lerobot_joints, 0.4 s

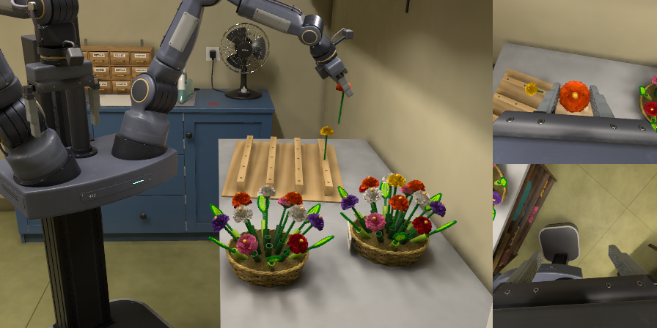R joints 0 6 16 95 -21 86 19, 390 -216 1204, 0 0 -100, 0 -100 0, 110. L joints 10 17 -36 81 -29 39 28, 425 652 1148, 22 55 -80, 84 -52 -13, 47. Torso joints 582. Base. Camera 1312 -613 1512, -67 64 -38, 69 73 2
{"right_j1.pos": -0.4, "right_j2.pos": 5.6, "right_j3.pos": 15.8, "right_j4.pos": 94.7, "right_j5.pos": -20.9, "right_j6.pos": 86.1, "right_j7.pos": 18.8, "right_grip.pos": 100, "left_j1.pos": 9.8, "left_j2.pos": 17.0, "left_j3.pos": -36.3, "left_j4.pos": 81.5, "left_j5.pos": -28.7, "left_j6.pos": 39.3, "left_j7.pos": 27.7, "left_grip.pos": 43, "t1.pos": 581.9, "forward.pos": 0.0, "left.pos": 0.0, "turn_left.pos": 0.0}

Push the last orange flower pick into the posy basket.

{"right_j1.pos": -0.4, "right_j2.pos": 5.6, "right_j3.pos": 15.8, "right_j4.pos": 94.7, "right_j5.pos": -20.8, "right_j6.pos": 86.0, "right_j7.pos": 18.8, "right_grip.pos": 100, "left_j1.pos": -3.5, "left_j2.pos": 19.6, "left_j3.pos": -36.6, "left_j4.pos": 81.9, "left_j5.pos": -36.5, "left_j6.pos": 46.1, "left_j7.pos": 39.0, "left_grip.pos": 34, "t1.pos": 581.9, "forward.pos": 0.0, "left.pos": 0.0, "turn_left.pos": 0.0}
